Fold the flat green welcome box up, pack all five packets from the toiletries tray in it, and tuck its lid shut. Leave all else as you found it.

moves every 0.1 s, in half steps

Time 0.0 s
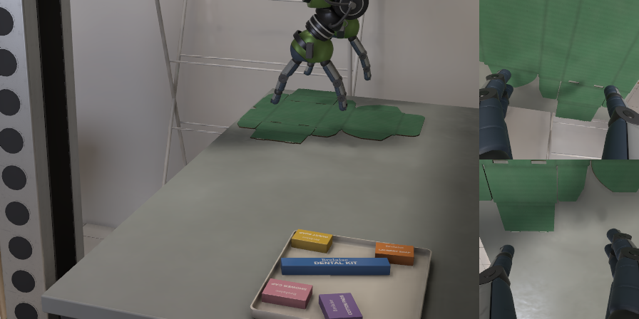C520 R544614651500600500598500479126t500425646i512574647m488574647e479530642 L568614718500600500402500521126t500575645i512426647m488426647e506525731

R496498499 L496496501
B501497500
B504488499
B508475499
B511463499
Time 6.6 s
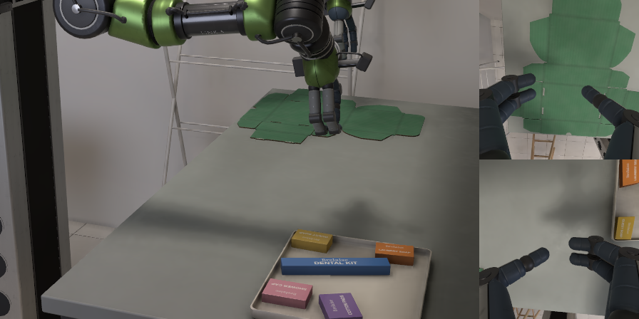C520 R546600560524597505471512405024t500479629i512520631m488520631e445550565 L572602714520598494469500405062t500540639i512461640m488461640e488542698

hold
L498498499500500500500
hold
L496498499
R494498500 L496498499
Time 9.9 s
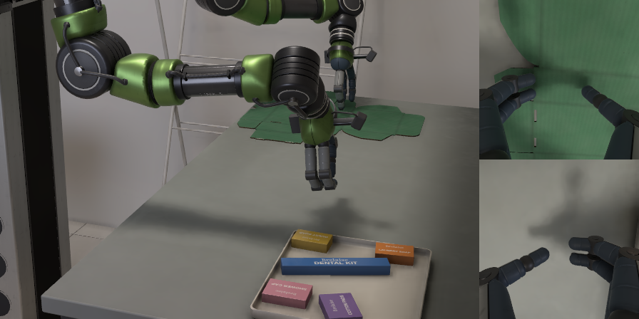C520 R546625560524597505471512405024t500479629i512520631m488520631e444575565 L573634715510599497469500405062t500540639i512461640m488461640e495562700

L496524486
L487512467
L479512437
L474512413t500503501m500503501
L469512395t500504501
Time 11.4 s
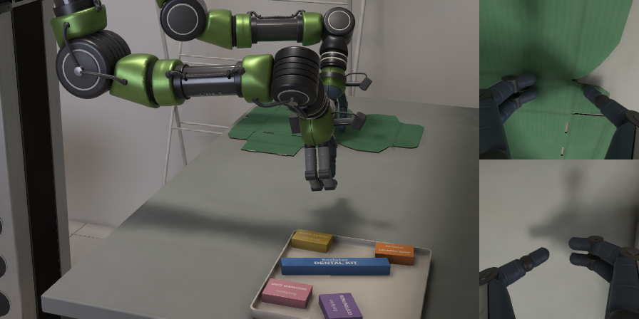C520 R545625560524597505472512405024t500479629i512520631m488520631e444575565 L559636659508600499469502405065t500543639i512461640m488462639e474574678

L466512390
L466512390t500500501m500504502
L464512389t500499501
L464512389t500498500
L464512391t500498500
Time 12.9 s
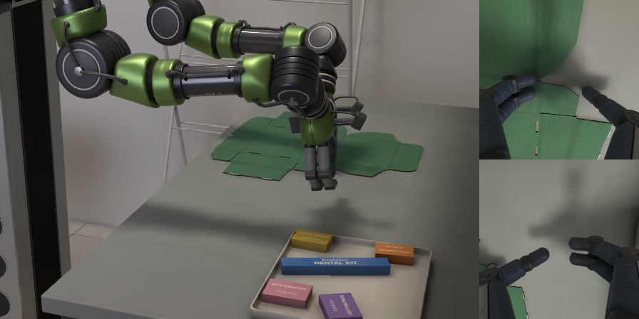C520 R545625560524597505472512405024t500479629i512520631m488520631e444575565 L548636613509600500469503405063t500540639i512461640m488460640e471574667

L497462516t500488491i500512491m500514491
L509458553493500502500t500489492i500511492m500509492
R495498509 L520474594493500504500t500491497i500509497m500507497
R491504543501500504500 L526494623494500507500t500494499m500506499
R488512582503500509500 L530502630494502507500t500495500i500505500m500505500
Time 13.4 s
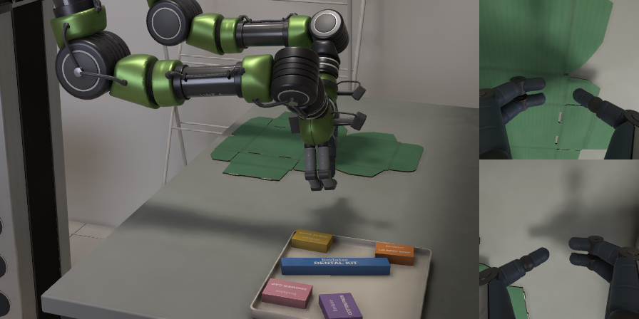C520 R545625561523597506471512405024t500479629i512520631m488520631e444575565 L551631626506600496469498405032t500525630i512476631m488477631e470575672

R488518609504500514500 L530506630496502507500t500498499i500502499m500502499
R486520617504502514500 L532506631496502507500t500493497i500506498m500505498
R486518617504502514500 L531506628496500507500t500498499i500502499m500502499
R484518616505500512500 L531506628496500507500t500494498i500504499m500504499
R484518616507500512500 L529506628498500506500t500502502i500499501m500499501
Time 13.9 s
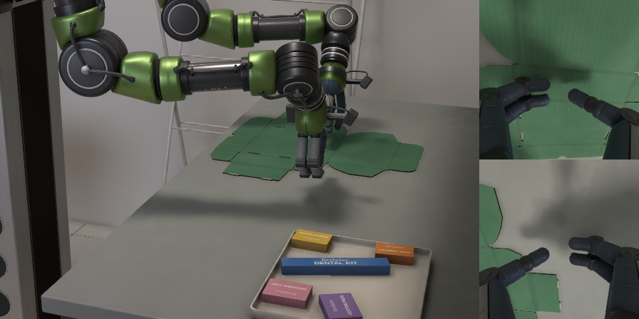C520 R542629584513599508469512406024t500479629i512520631m488520631e443575571 L557632652501600491468492405022t500520628i512481629m488481629e476573679

R485520614507500512500 L531506628498502506500
R487522605505500512500 L528510621498502506500
R488526590503500509500 L526516608498500506500
R491534558 L516526572499500504500
R494538525503500503500 L507534533
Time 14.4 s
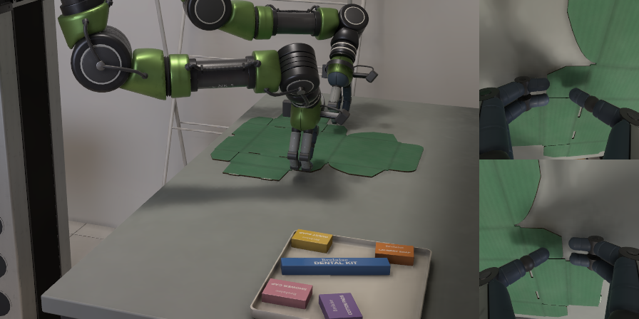C520 R540635608504599511468511406024t500479629i512520631m488520631e446575575 L563635679497599488468488406024t500521630i512480630m488480630e487568687

R497526503 L498528508
R497512497
Lm500499501
Rt500499500
Ri500502501m500501501 Li500499501
R498504499m500502501
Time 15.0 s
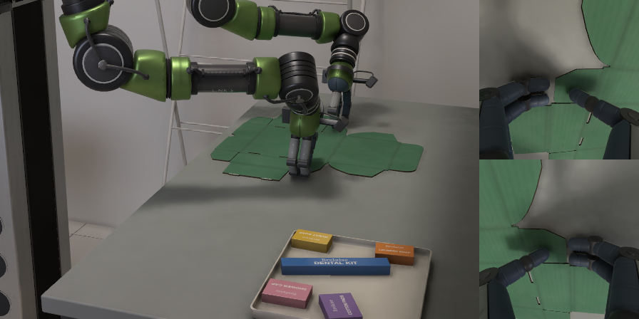C520 R539639610504599512468512406024t500479629i512519630m488519630e447574575 L564639681496599488468488406024t500521629i512480630m488480630e489568688

R499502504 L496502493
R500502508500502500500 L495502488m500498501
R501502511i500502501 L494500484
R501500511 L494500484i500499501
R500500508 L496500486m500499501
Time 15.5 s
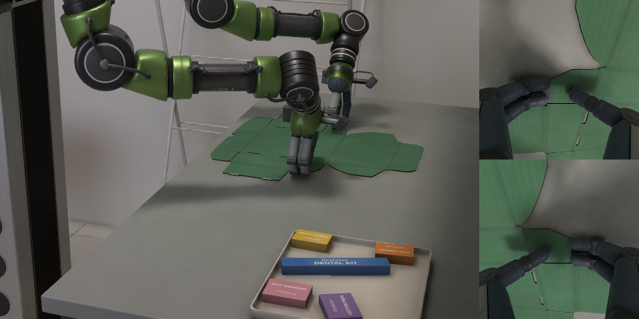C520 R540638611504599512467512406026t500478629i512521630m488521630e447574576 L564639680496599489468488406025t500521629i512480630m488479630e488568687

Li500499501
Ri500500501 Lm500500501
Ri500499501
hold
Ri500498500m500498500 Li500501501m500501501
R495502494 L495502490
R494502486i500497500 L493502481
R490502470m500498500 L488502465m500502500
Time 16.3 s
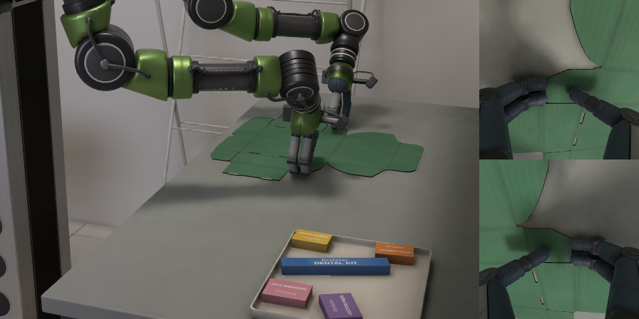C520 R540638611504599512467512406026t500478629i512521631m488521631e447574576 L563638679496599489468488406027t500522630i512478631m488478631e487569686

R487502452m500498500 L482502449i500502500
R482502434 L477502430m500503500
R480502421 L475504417i500503499m500503499
R476502412500498500500 L472504406m500504499
R474502405 L470502399i500503499
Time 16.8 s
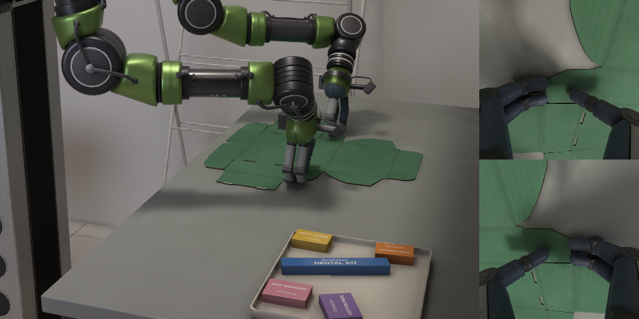C520 R536638597504599512468512406025t500478629i512520631m488520631e443576572 L560638665496599489468489406026t500522630i512478631m488478631e482571682

R473502402 L466502396i500503499
R473502400 L466502396m500504499
R474502405 L467502400498498501500i500504499
R476502412500498500500 L472502406m500504499
R479502425 L475502417m500504499
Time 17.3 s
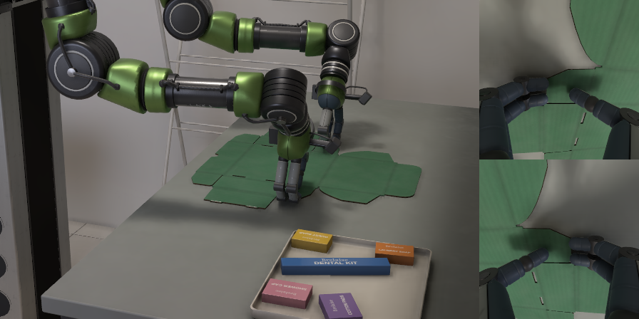C520 R531638576504599512468513406025t500478629i512521631m488521631e439576568 L554638644496599489469489406026t500522630i512479631m488479631e477573676

R481504438 L477502430
R486504456 L482502449
R490504470 L486502464
R494502486 L490502478
Li500504499m500505499
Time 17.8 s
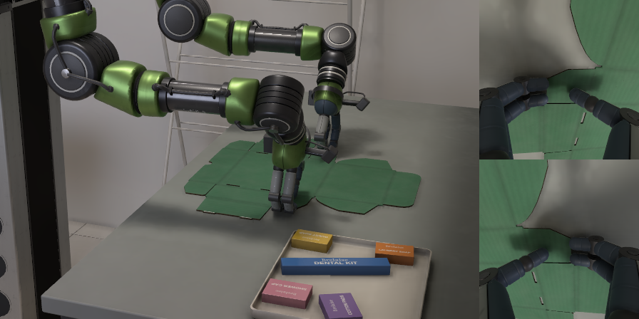C520 R529638566504599512469512406026t500478629i512521631m488521631e439576567 L552638634496599489469488406026t500522630i512479631m488479631e475573673

hold
Ri500498500
hold
R500502500 L497500495
R514496489 L511494499500500500500
R534488479 L531488501i500504499
R563486471 L562486489
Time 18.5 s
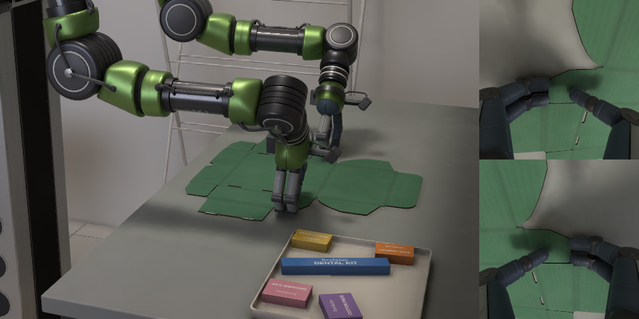C520 R531638564504599512469512406025t500478629i512520631m488520631e441576566 L554638634496599489469488406023t500522630i512482630m488482630e477573673

R584488471i500501500m500500499 L583488475i500499500m500499500
R594492478m500501500 L594492459i500497501m500497501
R594496486 L590496452
R578506496 L573504453
R558514503 L549512460
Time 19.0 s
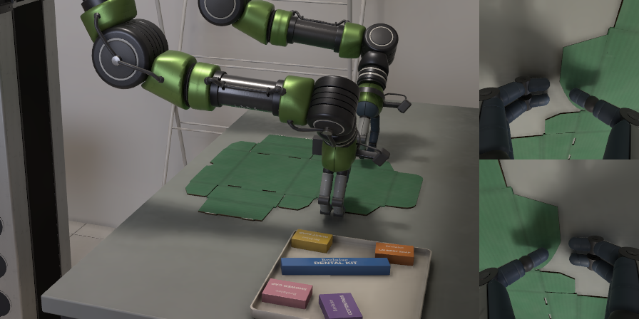C520 R551637559503599512469512406025t500478629i512520631m488520631e462568560 L573637625495599489469488406024t500522630i512480631m488481631e499561667

R532514505 L524512474m500499500
R515506506 L506506485
R503502511 L495502488
R504502516 L492500485m500499500
R502502513 L493500488
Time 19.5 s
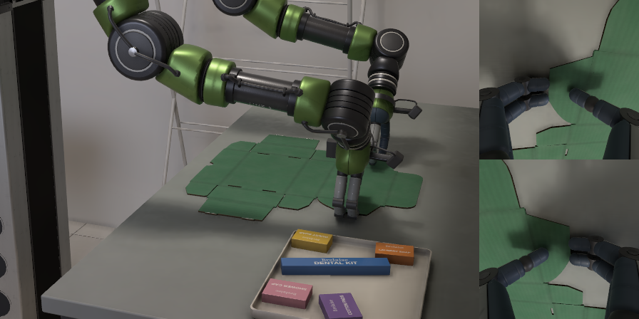C520 R556639561504599512469512406026t500478629i512521630m488521630e467565560 L576638621496599489469488406025t500521629i512479630m488479630e504557664

R502502509
L497502495
Lm500502500
Ri500497500m500497500 Li500503500m500503500
hold
R499500504i500496500m500496500 L495500496i500504500m500504500
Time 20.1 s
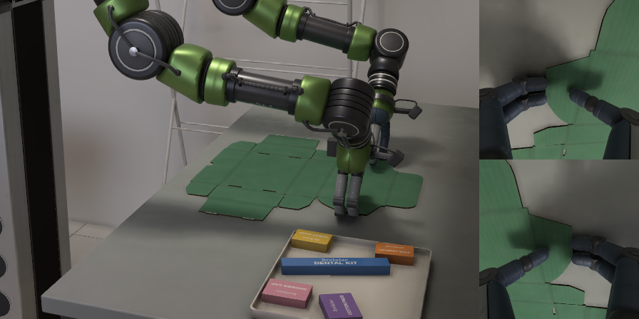C520 R556638562504599511469512406028t500478629i512523631m488523631e467565560 L576638620496599489469488406027t500522630i512477631m488477631e504557664

R499498504 L495496494
R499494504m500495500 L495494494i500505499
R499492504i500495499 L495490494m500505499
R498486506 L493486496m500506498
R498482508i500494498m500494498 L493480494i500506498
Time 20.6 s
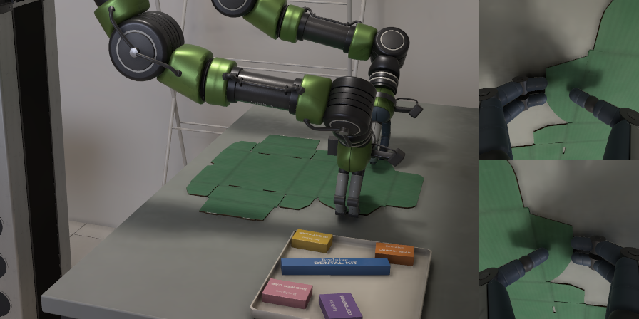C520 R556637562503599512469512406028t500478629i512523632m488523632e466566560 L576637620496599489469488406028t500522630i512477632m488477632e503558664

R499476510m500493497 L490476491i500507498
R500472515i500493498 L489474486i500507497m500507497
R504470522i500492497m500492496 L487472480i500508497m500508497
R506470529 L487470473m500508496
R508472536499500496500i500491496m500491495 L485472466497500497500i500509496m500509496
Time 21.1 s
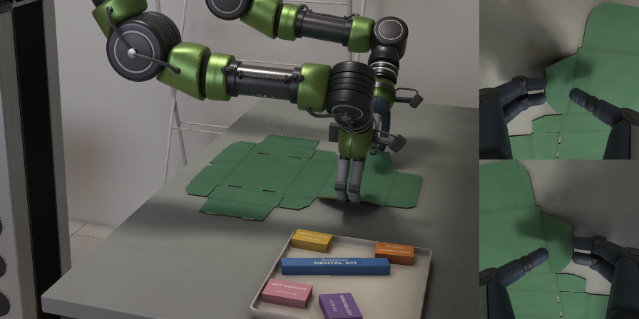C520 R557632563504599511469512406029t500478629i512524632m488524632e466566561 L575632619496599489469489406028t500522630i512476632m488476632e501559664

R510476543500498492500m500490495 L483478459495500494500i500510496m500510496
R510486549501488490500i500491497m500491497 L484486456492490493500
R510492551505476489500i500494499 L486492456488478492500
R507498552508468488500i500498501m500498501 L487498459481470492500i500502501m500502502
R506504550510466488500i500501502m500501503 L487502459479468494500i500499502m500499503
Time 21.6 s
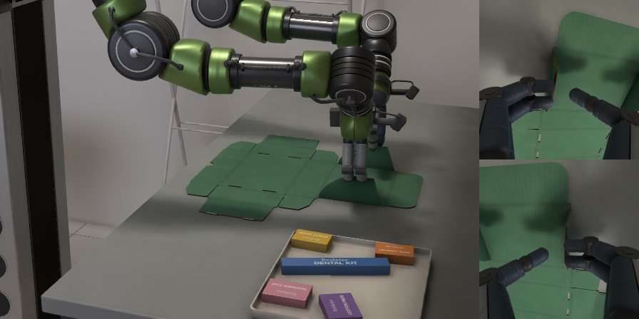C520 R559627572509599513478514404019t500478629i512514627m488513626e466566564 L573627610502599484476485404018t500522630i512486628m488486626e493564663

R503512545511468491500i500503503m500503504 L486510462478472496500i500495502m500497504
R503518540510474495500i500503503m500504504 L489518467482476497500i500494502m500495504
R502526530509484498500i500504503m500505504 L490526476488484498500m500494504
R502532521506492500500i500504502m500506503 L491532481492492500500i500497501m500493504
R502534513i500505502 L491534487m500493504
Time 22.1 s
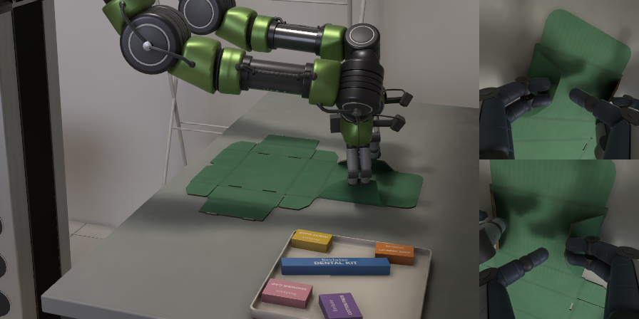C520 R561631581510597522498522402022t500478629i512517630m488518631e471564564 L571631602509596473493473404023t500522630i512480630m488483630e488567664

R502530509i500505502m500503500 L494532492m500494503
R498526506i500504501 L495526496498500499500m500495502
R497522503m500502500 L496522501
R498514501 L498514501m500496501
R497508497500502500500i500501500m500503501 L499510504500502500500
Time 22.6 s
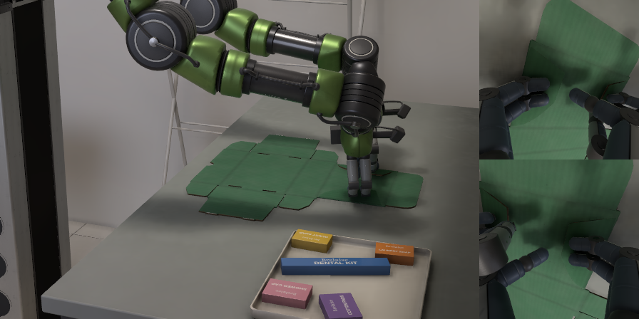C520 R561636582511597522498523403025t500478629i512521630m488519629e473562564 L571636601509595471494472404024t500522630i512480630m488481629e489567663

R493490481496512501500 L501492517509510498500
R488472463489524501500i500501501m500504502 L505474533515520498500
R488468450485534502500 L510468545522530496500m500494504
R486476450483538501500m500501501 L508476544525534495500m500497502
R489488466487528500500m500499500 L503488532518524495500m500500501
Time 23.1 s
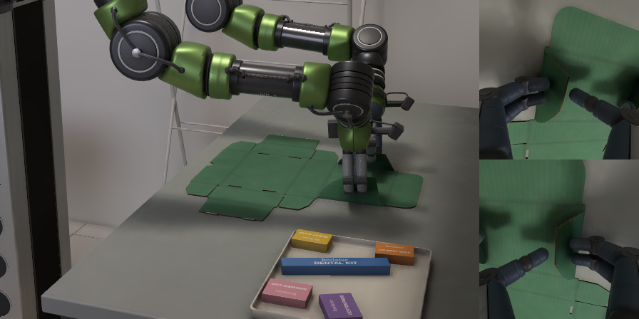C520 R560633575512598512481515403027t500478629i512521631m488522631e465567565 L572632608507598481478483404027t500522630i512480630m488476633e492565663

R495494482494514500500i500499500 L501494517509512498500m500503498
Lm500504498
R500498500m500499500 Lm500503498
hold
hold
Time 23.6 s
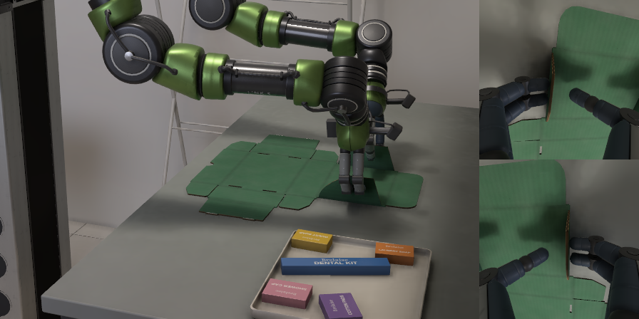C520 R559632572513599509475512404026t500478629i512521631m488521631e463568565 L573632610506599485473487405025t500522630i512480630m488479631e493564663

hold
hold
R499498502i500499499
hold
hold
hold
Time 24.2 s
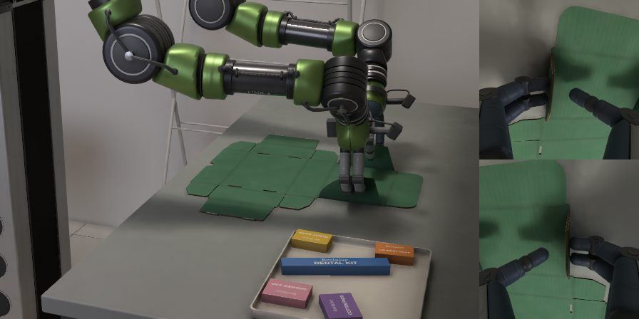C520 R560632572513599509475512404025t500478629i512520631m488521631e463568565 L573632610506599485473487405025t500522630i512480630m488479631e493564663

R470498510t500496500i500504500m500504500 L463500520501504502500
R442496518t500487502i500515502m500513502 L427502541503506505500
R419496526t500484509i500519509m500517509 L403504561504506507500
R414494529t500487509i500514509 L404502571504506507500
R416494529t500492506i500507506m500508506 L428508587503504509500
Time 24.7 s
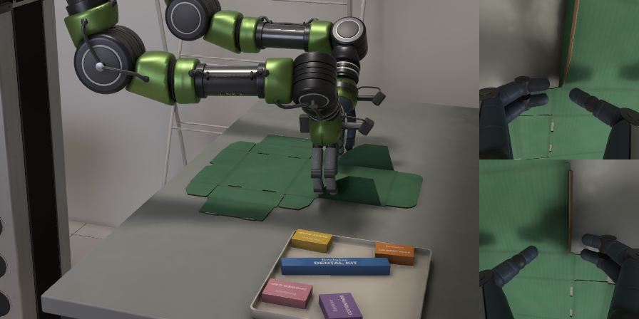C520 R546631577513599509475512404059t500462638i512539639m488537639e450573567 L557632621502599487469488406025t500522630i512480630m488479631e480571669

R422494531499500502500 L456516598503502511500
R426494536496502505500t500499501 L482528582503500511500
R429492541492504506500 L494538557
R430488546491504508500 L498530529
R429486548491506510500
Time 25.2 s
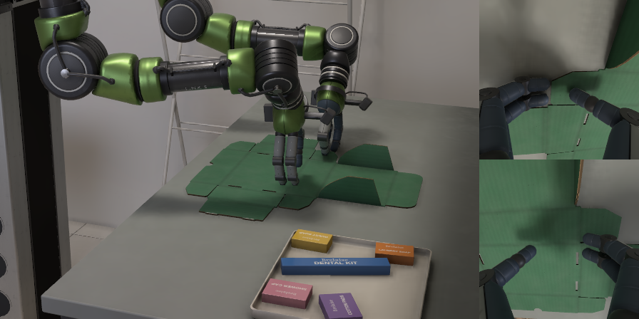C520 R532630584511599505473507404062t500460639i512539640m488539640e434577571 L553638634496599488470487405025t500522630i512480630m488480630e476573674

R429484550491506510500
R434492547491506508500
R455520532494502507500
R478550516
R494558505499500502500 L499502498i500499501
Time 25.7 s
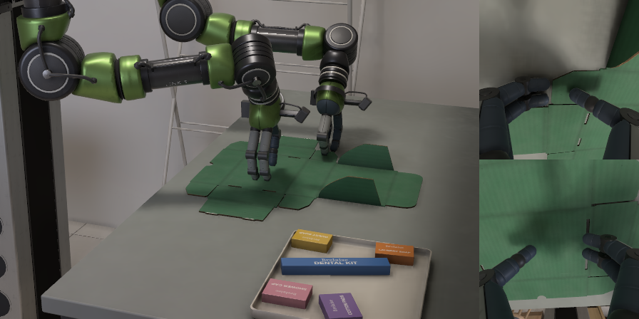C520 R520632593505600499470500405062t500460639i512539640m488539640e425578572 L553639635496599488470488405025t500522630i512480630m488480630e476573674

R498548499 L497502495m500499501
R498526499 L495502490
L492502485i500499501
L494502486
hold
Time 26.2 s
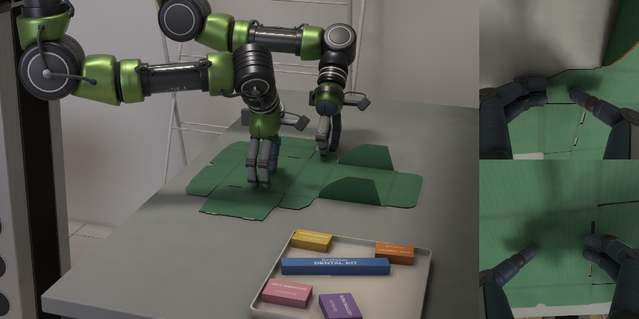C520 R520636593505600499469500405062t500461638i512539640m488539639e426578572 L552638633497599489470488405027t500522630i512478631m488478631e476573673

Rt500499501m500500502
L499502496i500501500
R497518497 Lm500502500
Ri500499501m500499503 Li500502500
Rt500498501 L499500496
L498496493m500503500
L498492493i500503500
L498488493m500504499
Rm500500503 L498484493i500504498
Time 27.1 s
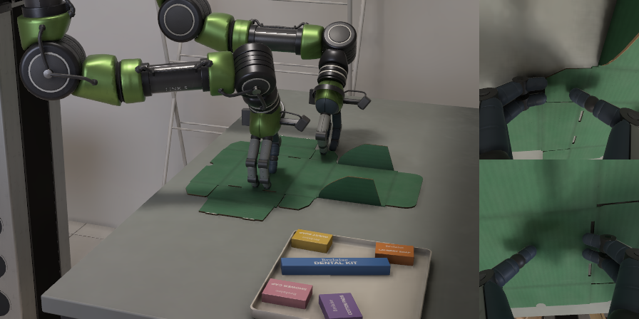C520 R520636593504600499469500405062t500460638i512539640m488539639e426578572 L552637633497599488470488405028t500522630i512477632m488477632e476573673

L498480491i500505498m500506498
L497474489
Rt500498501 L494468484i500506497m500507497
Rt500498502m500500503 L491464474
L489464467i500507497
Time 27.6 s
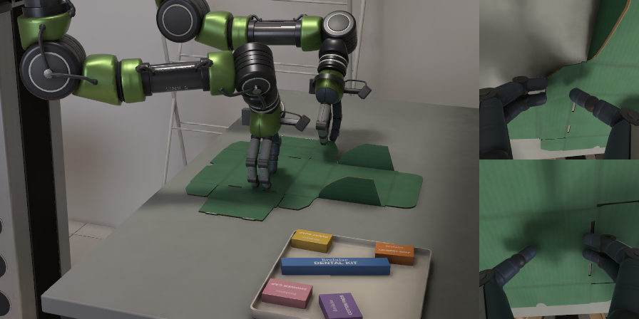C520 R520636593504600498469500405062t500461639i512539640m488539640e426578572 L552631631497599489470488405027t500522630i512477631m488477631e475573673

L485468458499500498500m500508497
Rm500499503 L483472453497498495500i500507498
Rt500497501 L483480447492490491500m500507499
Rt500496501 L486488444486478492500
L487496444481470492500i500500502m500501503
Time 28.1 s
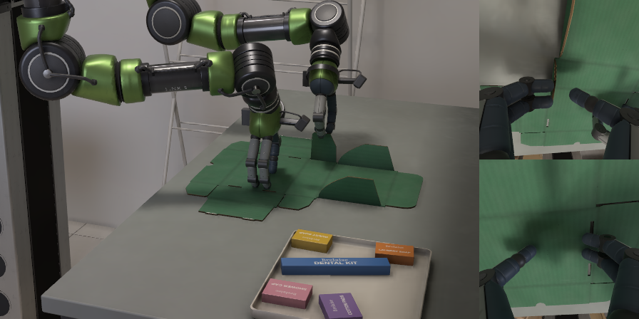C520 R520635593504600499469500405062t500460639i512539641m488538640e426578572 L549624620503599484477485404019t500522630i512485628m488486627e470575672

L489504447479468494500i500497502m500498504
L489514453480472496500i500496502m500496504
L489522459482476499500i500496501m500495504
Rt500498500m500501502 L493532469486484498500i500497501m500494503
Rm500502502 L493538475490492499500m500495502
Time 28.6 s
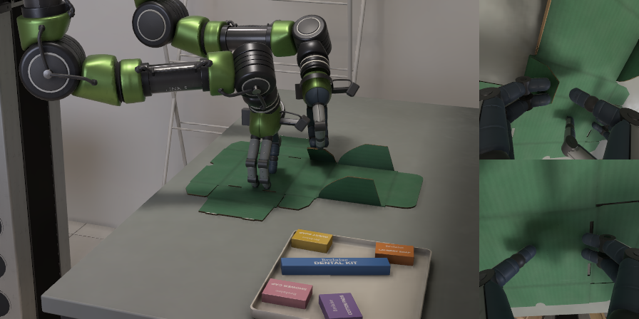C520 R520636592504600499469500405062t500459639i512539641m488538640e426578572 L547629611509596473494473404024t500522630i512481630m488481631e463577673

L495540482m500496501
Rm500502503 L496538486m500497501
Rt500499501i500500499 L498534493
Rm500502503 L499528496m500498500
Rm500503503 L501520498
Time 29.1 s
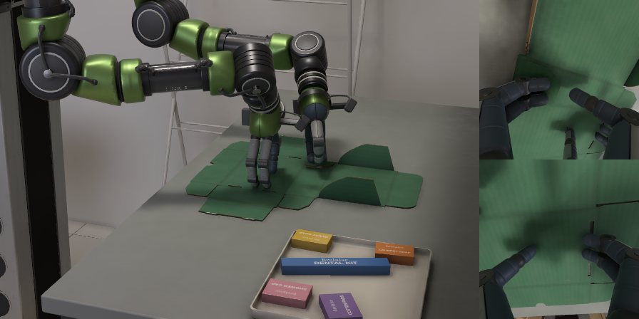C520 R520636593504600498469500405062t500460639i512538640m488539640e426578572 L546635609509595471495472404025t500522630i512480631m488480629e463576673

L499512502500502500500
L504494514504506499500
L508474528509510498500
L512466537513516498500m500496503
L511472541516522496500m500498502
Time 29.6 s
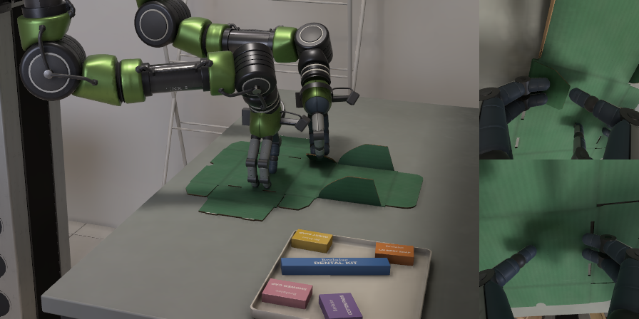C520 R520636593504600499469500405062t500460639i512539640m488539640e426578572 L547632614508597476487477403026t500522630i512480631m488478631e464576673

L508484538520526497500
L508490536520526497500m500501500
L507494525m500502499
Rm500503503 L502498513506508500500m500502498
hold
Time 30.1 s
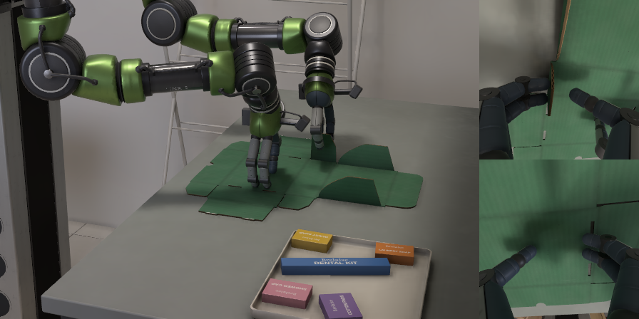C520 R520636593504600499469500405062t500460639i512539640m488539640e426578572 L548630620507599485474487404025t500522630i512480631m488479631e467575672

Lm500501499
Rt500498501
hold
Rt500497500
L502502499
L504502499
Rm500504503
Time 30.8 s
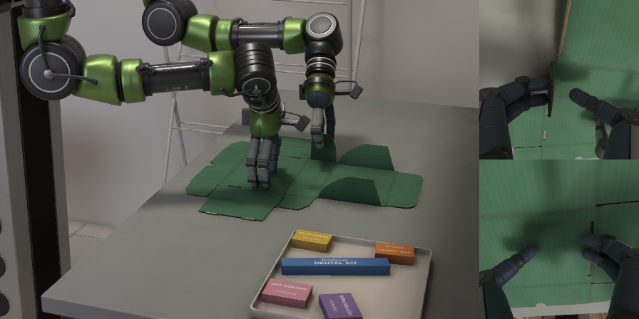C520 R520636593504600498469499405062t500460638i512539640m488539640e426578572 L549630620507599485474487404025t500522630i512480631m488479631e468575672

Rt500498501
hold
hold
L462504516503506503500
L426506532504510507500
Rm500504503 L401510552503510509500
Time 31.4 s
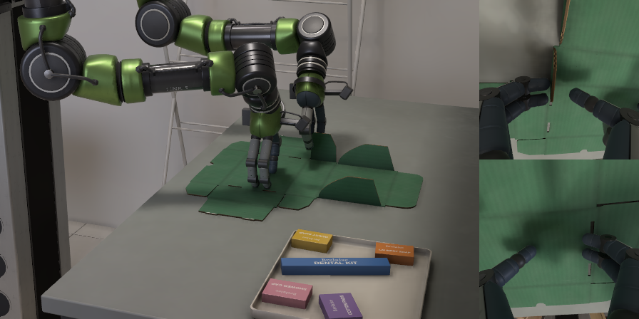C520 R520636593504600498469500405062t500460639i512539640m488539640e426578572 L541631623504599486471488405025t500522630i512480631m488479631e464576674

L399510564503506509500
L402512575503504509500
Rm500505503 L406514583
L409514588502500507500
L412518584502500507500
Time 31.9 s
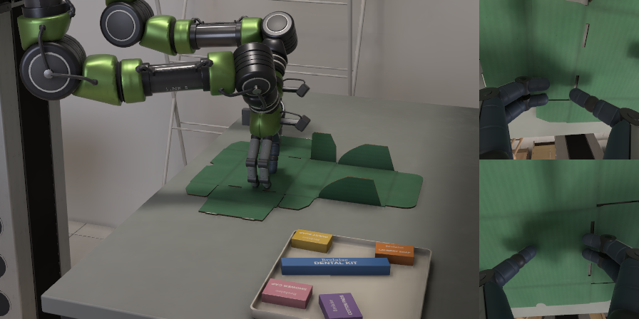C520 R520636593504600498469500405062t500460639i512539640m488539640e426578572 L519634641498599487469488406025t500522630i512480631m488479631e443578680

L431526563
Rt500497502 L454534541
L480528517
L493518504
L497506491
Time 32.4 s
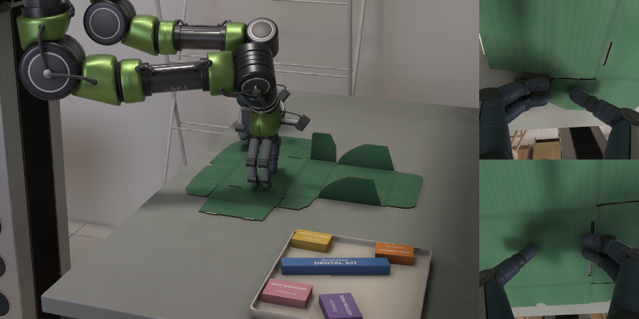C520 R520636593505600499469500405061t500460639i512539640m488539640e426578572 L511639648497599488469488406025t500522630i512480630m488480630e434577681

L494504484i500499500
hold
Rt500496501 Lm500500501
hold
Lm500502501
Rt500496500
L499504496i500502501m500503501
Rt500496500 L500500494
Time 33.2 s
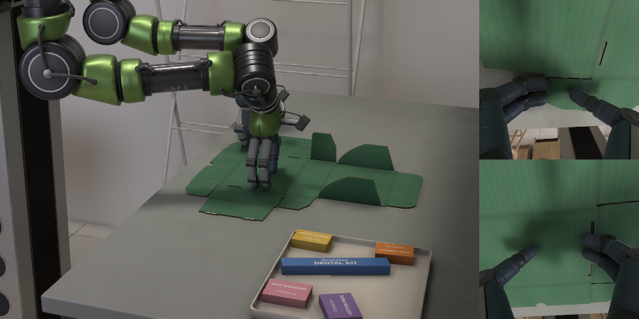C520 R520636593505600499469500405061t500460639i512539640m488539640e426578572 L511638646497599488469488406027t500522630i512478630m488478630e433577681

L500498494i500503501
L498494493i500503500m500504500
Rt500496501 L498490493i500504499
L498486493
Rt500495501 L498482491i500505498m500506498
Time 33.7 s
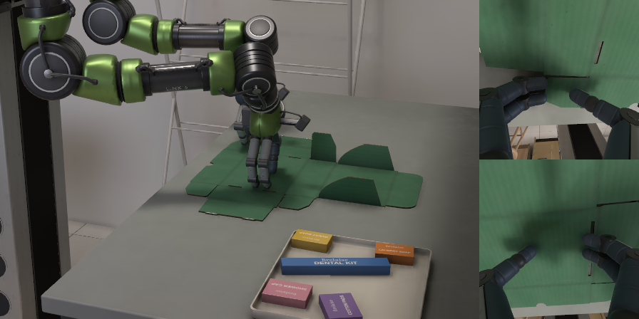C520 R520636593504600498469500405062t500460639i512539640m488539640e426578572 L511637646497599488469488406028t500522630i512477632m488477632e433577681

L497476489
L495470482i500506497m500507497
L493466475
L491464466i500507497
L489468459499500498500i500507497m500508497
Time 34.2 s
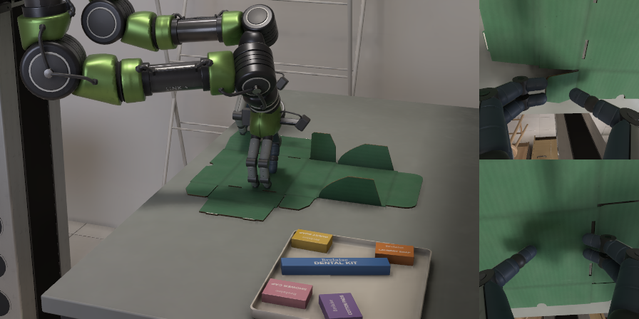C520 R520636593504600498469500405062t500460639i512539640m488540640e426578572 L510630644497599489469488405027t500522630i512478631m488477631e432577682

L487472452495498494500i500507497m500508497
Rm500503503 L487480446492490493500i500507498
L486488442486478492500
Rt500495501 L488498442481470492500i500501501m500502502
L489506447479468494500i500498502m500499504
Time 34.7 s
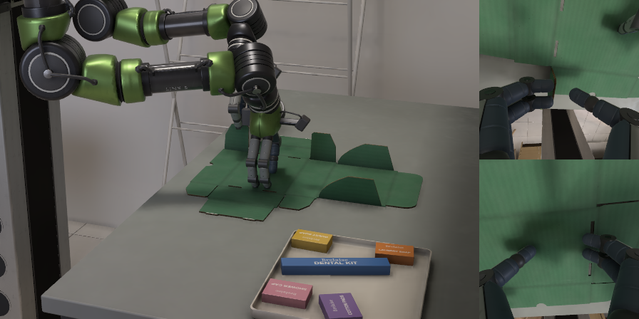C520 R520636593504600498469500405063t500459639i512539640m488539640e426578572 L507625632504598483479484404019t500522630i512485628m488487626e427576686

Rm500504503 L491514453480472496500i500496502m500496505
L491522460482476499500i500495502m500494505
L491532466485484500500m500494503
Rt500497501 L492540472m500495502
L496540480
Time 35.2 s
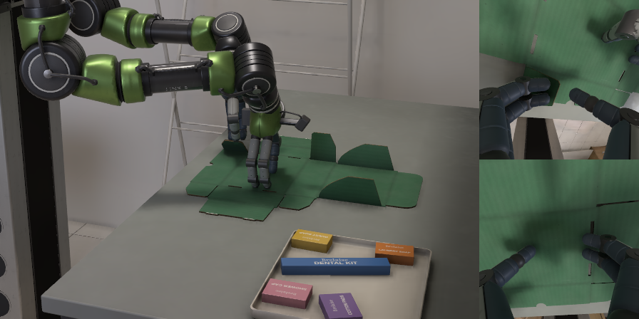C520 R520636593504600498469500405063t500459639i512539640m488539640e426578572 L505629624508596473494473404024t500522630i512480630m488481631e422574689

L498538487498500499500m500497500
L498534493
Rt500497501 L499530498
L501520498
Rt500497501 L501512502500502500500
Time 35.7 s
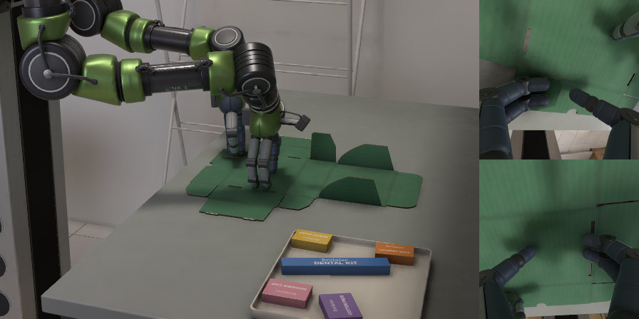C520 R520636593505600498469500405062t500460639i512539640m488539640e426578572 L505636622509596472494472404025t500522630i512480630m488480628e423574690

L504494514502506499500
L508476528506510500500m500497504
Rt500497501 L510468536513516498500m500496504
L511472539518522497500
L509484538520526497500
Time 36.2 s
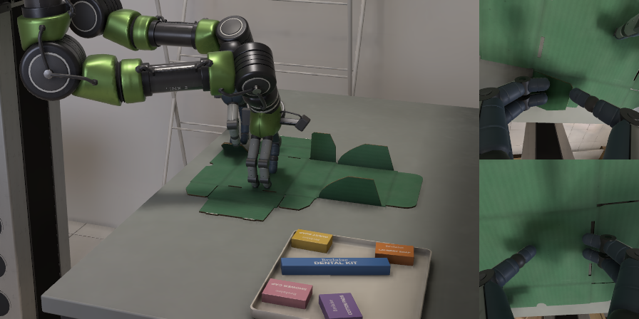C520 R520636593504600498469500405062t500460639i512539640m488539640e426578572 L506632628508597477485479404027t500523630i512480630m488478632e424575688

L510492536520526497500m500501499
L507500527515518498500t500496499m500502498
L503504518
Rt500499500 Lt500491498
Lt500490497
